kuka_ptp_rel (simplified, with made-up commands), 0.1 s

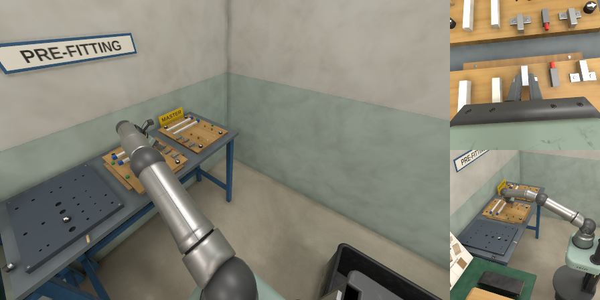R joints 8 67 -10 38 -28 70 -93, 746 -273 17, 0 -59 -81, -100 0 0, 13. Torso joints 407. Base. Camera -16 84 609, 49 -60 -63, -78 -63 0

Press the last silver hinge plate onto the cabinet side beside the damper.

PTP_REL {A1 -0.27, A2 -1.04, A3 -0.21, A4 1.60, A5 -0.34, A6 -0.98, A7 0.18}
GRIP(0.0)
